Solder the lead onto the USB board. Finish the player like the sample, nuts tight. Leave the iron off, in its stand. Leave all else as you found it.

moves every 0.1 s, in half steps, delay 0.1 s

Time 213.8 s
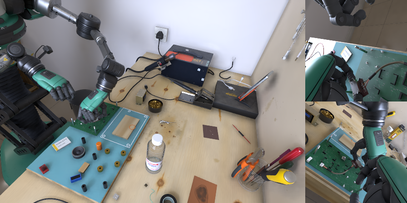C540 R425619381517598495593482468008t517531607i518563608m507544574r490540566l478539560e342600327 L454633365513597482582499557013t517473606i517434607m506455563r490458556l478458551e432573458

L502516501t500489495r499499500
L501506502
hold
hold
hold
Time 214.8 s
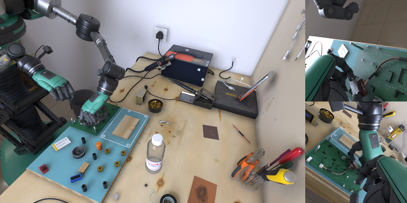C540 R425619381517598495593482468008t517531607i518563608m507544574r490540566l478539560e342600327 L455636365513597482582500558013t517473605i517434607m506455563r489457556l478458551e431575457

L500510500
L499508498502500501500
L500504500
hold
hold
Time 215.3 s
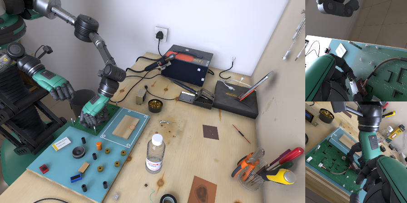C540 R425619381517598495593482468008t517531607i518563608m507544574r490540566l478539560e342600327 L454637365512598484582500558013t517473605i517433607m506455563r489457556l478458551e431575455

hold
Lt500492498i502510496
Lt500497499i501504499
Lt500501500i500499500
Lt500502500
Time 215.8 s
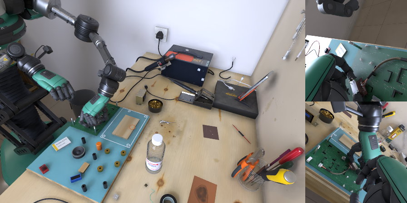C540 R425619381517598495593482468008t517531607i518563608m507544574r490540566l478539560e342600327 L454638365512598484582500558014t517473605i517432608m506455563r489457556l478458551e431575455

Lt500503500i500499500
Lt500503500i500498500
Lt499505501i499495500m500500502r500501501l500501501
Li499495500m500501506r500500503l500500503
Lt500502500i499496500r500501504l500501504
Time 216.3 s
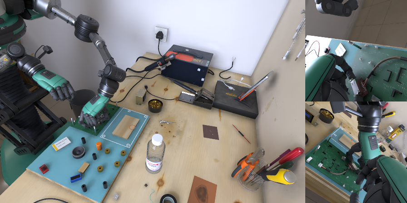C540 R425619381517598495593482468008t517531607i518563608m507544574r490540566l478539560e342600327 L455638365512598484582500558022t516479606i517428607m506456565r490458557l478459552e431575455

Li499497500m500500506r501503505l502503504
Lm500500506r501503504l501502505
Lr500502504
Lr500500502
Lm500500501r500500502l500500502
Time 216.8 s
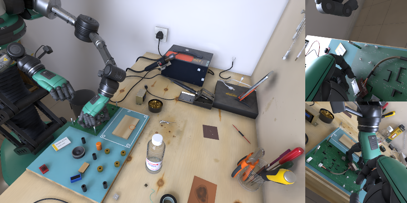C540 R425619381517598495593482468008t517531607i518563608m507544574r490540566l478539560e342600327 L455638365512598484582500558023t517479606i516425607m506456574r490461565l478461559e431575455

Lt500500501i500500501
L500496500i500501501r500499501
L500474500r500499501l501500500
L500448500i500501500e514474515
L500428506e519466522
L502426516498498501500e519470530
L509444533494486508500
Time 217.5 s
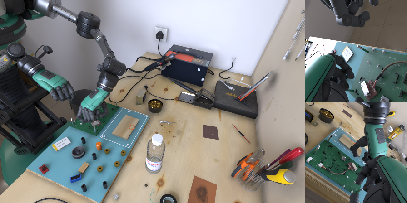C540 R425619381517598495593482468008t517531607i518563608m507544574r490540566l478539560e342600327 L455627366512598484582499558023t517479607i516426608m506456574r490460566l479461560e434569459

L514472550491474513500
L521494567490466517500
L522498573488464518500
L521500575488464518500
R502500501 L520500573488466516500e487508597
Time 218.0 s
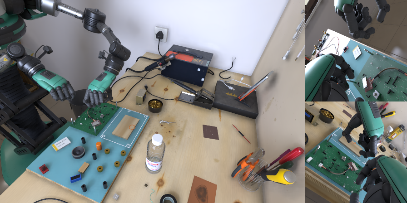C540 R425619381517598495593483468008t517531607i518563608m507544574r490540566l478539560e341600327 L459622380505597478564514575023t517479607i516426608m506456574r490460566l479461560e434573482

R520506511502500506500 L520502573488466516500
R541514522503502510500 L520502573488466516500
R556520530504504513500 L523502575488464518500
R561520533504504515500 L523502575488464518500
R563520532506502515500 L521502575490466515500
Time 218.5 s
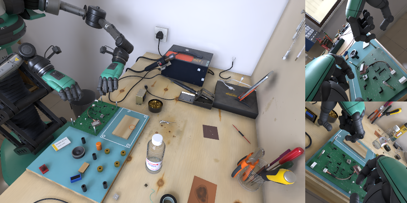C540 R433622385509600496594490466008t517531607i518563608m507544574r490540566l478539560e352602335 L463622398500595468535530589023t517479607i516426608m506456574r490460566l479461560e428574505

R560522531506502513500 L518502574490466515500
R544530523505502509500 L519502567490468515500e468486563
R527534513502502506500 L516502558491472513500
R510524506 L510500535494484508500
R502510501 L502498514
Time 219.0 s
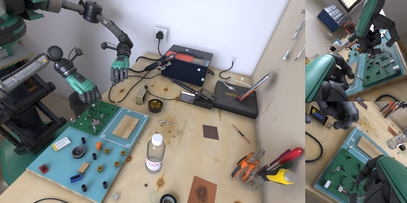C540 R444630392499600499593501465008t517531607i518563608m507544574r490540566l478539560e360602343 L468622415499592460506540591023t517479607i516426608m506456574r490460566l479461560e420572519

hold
hold
hold
Lt512493503i500493503m500500506r500500502
Lt536475501i501472509m499490532r499500517l500501504
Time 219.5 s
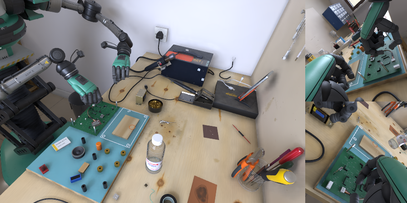C540 R444630392500600499593500464008t517531607i518563608m507544574r490540566l478539560e360602343 L468622415498591459505541591023t517479607i516426608m506456574r490460566l479461560e420572519

Lt548456490i505447501m497447551r496473548l496493529
Lt537442475i507446489m498403528r492422545l487459544
Lt508441466i509462481m500404493r493403514l479423523
L500500500t490459474i506486490r496425483l484430499
Li504494494m501489492r500474487l496458482
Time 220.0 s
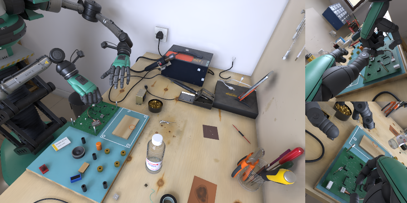C540 R444630392500600499593500464008t517531607i518563608m507544574r490540566l478539560e360602343 L468622415498591459505541591032t566403577i525360600m504352607r482366607l460392598e420572519

Lt491496501i502502502m500509507r501497497l500489491
Lt495507511i502510509m500552521r502529516l501504503
Lt490515516i502524518m500595496r505578508l507544516
Lt481519515i501526518m501591455r507595467l516577493
Lt480516509m502552442r505566441l516569461
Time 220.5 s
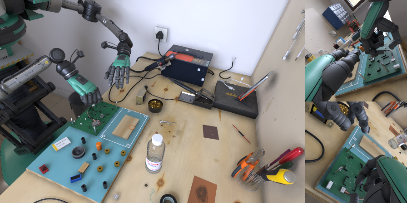C540 R444630392500600499593500464008t517531607i518563608m507544574r490540566l478539560e360602343 L468622415498591459505541591000t547412591i529381617m505448605r488442610l463431604e420572519

Lt487509503i500509505r502522452l516533454
Lt493504501l505505474
Lt499503501m500500494
L498502501t500502501i500501500m500499495r500500498l500500497
L485514506t500501500r500500498
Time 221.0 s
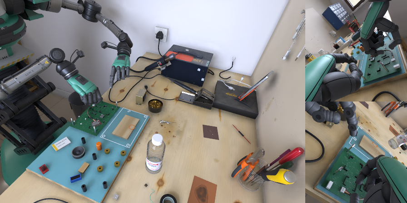C540 R444630392500600499593500464008t517531607i518563608m507544574r490540566l478539560e360602343 L468622415498591459505541591000t533421595i529390622m506460565r490464562l478464558e420572519

L471528514t500501499r500500498
L458542522t499500500r500499498l500500498
L453548525
L453550524l500499499
R500500500 L456550521l500499499
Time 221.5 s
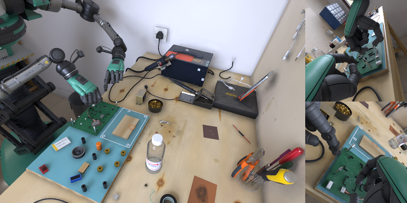C540 R444630392500600499593500464008t517531607i518563608m507544574r490540566l478539560e360602343 L459631420498591459505541591000t533422595i528390621m506459564r490463559l478463555e416573524

R498512501500506500500 L466544512
R498524501502512499500e497504505 L478538504
R496532501502516499500 L489532497
R498530501500514500500 L494528493
R496520501500510500500 L496518495
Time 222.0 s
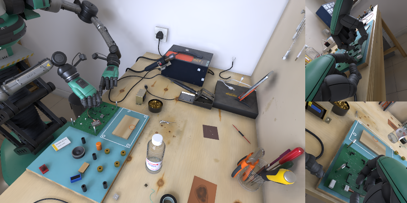C540 R444635392500600500590500457008t517531607i518563608m507544574r490540566l478539560e359603344 L453641421498591459505541591000t532422595i528390621m506459564r490463559l478463554e412575526

hold
hold
hold
R500502500
R500504500
R500508500
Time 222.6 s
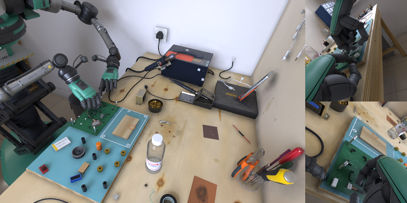C540 R444637392500600500589500454008t517531607i518563608m507544574r490540566l478539560e359604346 L452643421498591459505541591000t532422595i528390621m506459564r490463559l478463554e412577525

R500508500
R500508500
R500508500
R500500500
hold
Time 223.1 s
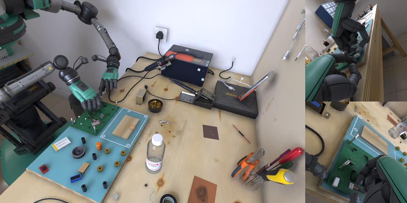C540 R444638392500600500589500454008t517531606i518563607m507544574r490540566l478539560e358604346 L452643421498591459505541591000t532422595i528390621m506459564r490463559l478463554e412577525

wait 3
Ri499500501
hold
R500498500
Rt500502500i500498501
R500498500t500505500i501495500
Ri501495500
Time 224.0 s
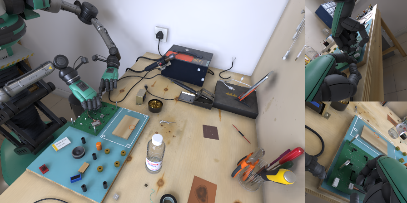C540 R444638392500600500589500454005t517533607i518561608m507544574r490540566l478539560e359604346 L452643421498591459505541591000t532422595i528390621m506459564r490463559l478463554e412577525

Ri501495500
Rt500502500i500495500
Ri500495500
Rt500502500i500495500
Rt500503500
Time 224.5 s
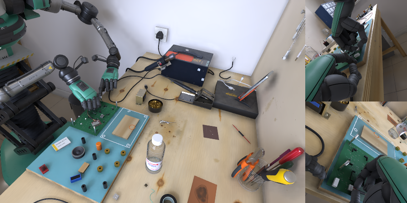C540 R444638392500600500589500454000t517537607i519553608m507544574r490540566l478539560e359604346 L452643421498591459505541591000t532422595i528390621m506459564r490463559l478463554e412577525

Ri500499500
Rt501502498i501497498l501500499
Rt501505496i502493496m500500497r500500497l501500497
Rt501508494i502490493
Ri501491494m500500497r500500497l501500497
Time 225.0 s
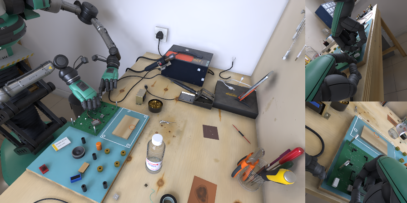C540 R444638392500600500589500454000t518538606i520552608m507544572r490540563l479539557e359604346 L452643421498591459505541591000t532422595i528390621m506459564r490463559l478463554e412577525

Rt501510495i501491494m500500497r500500497l501500497
Rm500500497
Rm500500497r500500497l500500498
Rm500500497r499500497l500500498
hold
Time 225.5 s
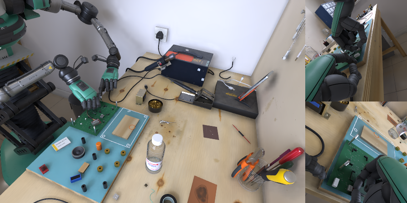C540 R444638392500600500589500454000t517537606i519552608m507544567r490540559l479539554e359604346 L452643421498591459505541591000t532422595i528390621m506459564r490463559l478463554e412577525

Rm500500497r500501498l500501498
hold
R501498502m500500497
R499496504m500501498r499501499l500501499 L498500499
R501496510
R502498514 L496498499
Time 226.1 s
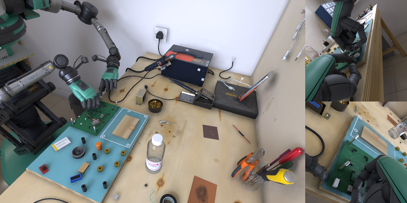C540 R444637392500600500589500454000t517537606i519552608m507545563r490541557l479541552e359604346 L452643421498591459505541591000t532422595i528390621m506459564r490463559l478463554e412577525

R504500515r500501499l500501499
R504500515
R506500513 L498500499
R505502509
hold
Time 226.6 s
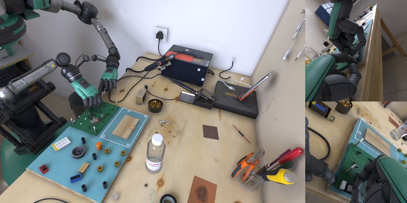C540 R445637396500600500589500454000t517537606i519552608m507545563r490542556l478542551e361604349 L452643421498591459505541591000t532422595i528390621m506459564r490463559l478463554e412577525

L498500501
hold
hold
Rt502511494i503489492r500501500
R499500502t503516490i504484488l500500501 L499498498
R499500504t503517490 L499498496
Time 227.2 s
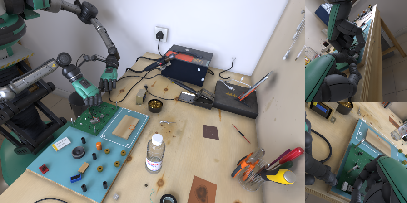C540 R445637396500600500589500454000t517537606i519552608m507545563r490543556l478542551e361604349 L451643421498591459505541591000t532422595i528390621m506459564r490463559l478463554e412577525

R502500506
R502500506l501500500 L499500498
R502500508 L499500498
R502500506
hold
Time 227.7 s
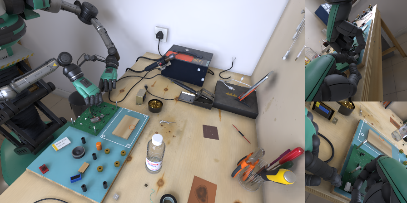C540 R445638398500600500589500454000t517538606i519552609m507545563r490543556l478542551e362604351 L451643420498591459505541591000t532422595i528390621m506459564r490463559l478463554e412577525

R501500502
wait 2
Rt503518489i504482486
R501500502t503519488i504482485 L498500499
R501500504 L498502499
R502500506
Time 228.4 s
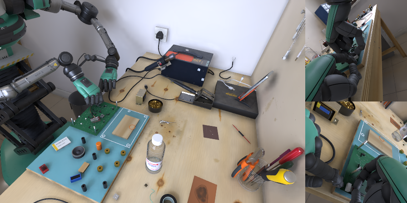C540 R446638398500600500589500454000t517538606i519552609m507545563r490543556l478542551e362604351 L451643420498591459505541591000t532422595i528390621m506459564r490463559l478463554e412577525

R502500508 L499500498
R502500508 L499500496
R503500510
R503500512 L496502495i502498499
R503500512 Li502496499
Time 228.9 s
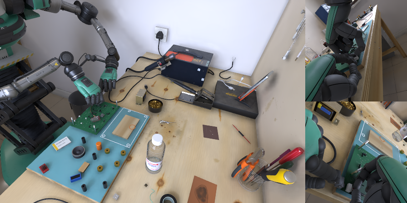C540 R446638399500600500589500454000t516538606i519552609m507545563r490543556l478542551e362604352 L451643419498591458505542591000t532422595i528394622m506459564r490463559l478463554e412577525

hold
R502498508
hold
Li503494498
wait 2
Li503493497
hold
Li503492496
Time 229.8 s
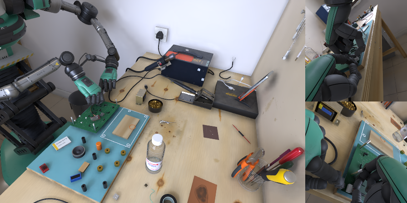C540 R446638400500600500589500454000t516538607i519552609m507545563r490543556l478542551e363604352 L451643419498591458504542591000t532422595i528395623m506459564r490463559l478463554e412577525

Rt506519488 Li504490496
L496502495i504489495
L499498496i503492497
L496496495
R502498506 L496496493i502493497
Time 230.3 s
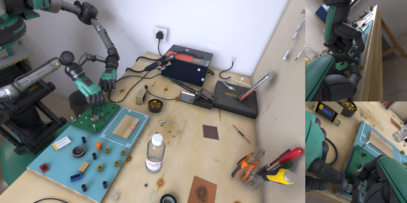C540 R446638400500600500589500454000t516538606i519552609m507545563r490543556l478542551e363604352 L451643419498591458505542591000t532422595i530390621m506459564r490463559l478463554e412577525

R502500508 L495498491
L495498489
R503500510 Li502491496
L493500490
R503500512 L493500490i501490496
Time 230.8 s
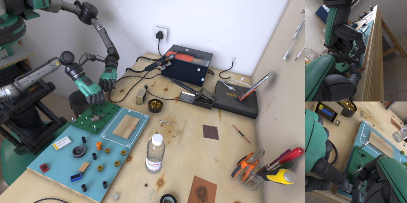C540 R447638400500600500589500454000t516538607i519552609m507545563r490543556l478542551e363604353 L451642419498591459505541591000t532422595i529393622m506459564r490463559l478463554e412577525

L493500490
Li502488495
hold
Li503486494
Li503484493
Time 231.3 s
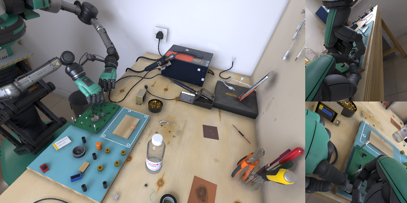C540 R447638400500600500589500454000t516538607i519552609m507545563r490543556l478542551e363604353 L451642418498591458505542591000t532422595i528395623m506459564r490463559l478463554e412577525

R501498512 L495500489
R502498514 L492500488i504483493
L492500486
R502498516 L492502486i504481492
R503498518 L491502484
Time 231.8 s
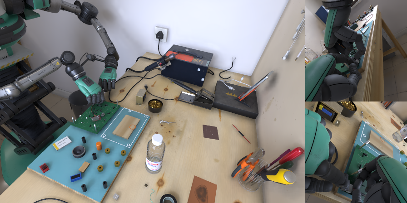C540 R447638400500600500589500454000t516538607i519552609m507545563r490543556l478542551e363604353 L451642418498591458505542591000t532422595i528396623m506459564r490463559l478463554e412577524

Rt504519487
R503498518 L492500486i505480491
R503498518
Li505478490
hold
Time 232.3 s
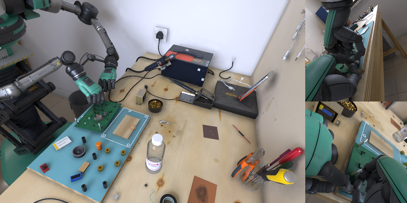C540 R447638400500600500589500454000t515538607i519553609m507545563r490543556l478542551e363604353 L451641418498591458505542591000t532422595i528397623m506459564r490463559l478463554e413577524

Li505477489
Li505476489
Li505475488
hold
Li506470483
